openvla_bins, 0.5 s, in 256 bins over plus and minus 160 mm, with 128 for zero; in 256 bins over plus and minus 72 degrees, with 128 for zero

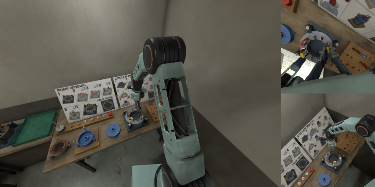R -25 111 784, 0 75 66, 39 -61 69, 10. Base. Camera 696, 0 -74 -67

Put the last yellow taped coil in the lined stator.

128 130 130 128 128 128 47 128 128 128
